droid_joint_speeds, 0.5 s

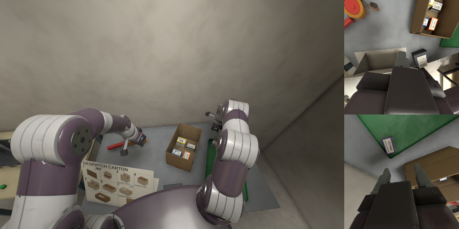R joints 34 40 43 55 0 42 106, 448 -448 208, -1 1 -100, -64 77 2, 67. L joints -17 3 41 99 21 29 -38, 407 43 347, 11 -22 -97, -61 -79 10, 0. Torso joints 865. Base. Camera 20 -23 961, 66 -18 -73, -26 -97 0

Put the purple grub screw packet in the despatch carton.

[0.13, 0.85, -0.33, -0.57, 0.01, 0.05, -0.19, 0.29, 0.01, -0.01, 0.01, 0.01, 0.01, 0.00, -0.02, 1.00, 0.000, 0.000, 0.000, 0.000]
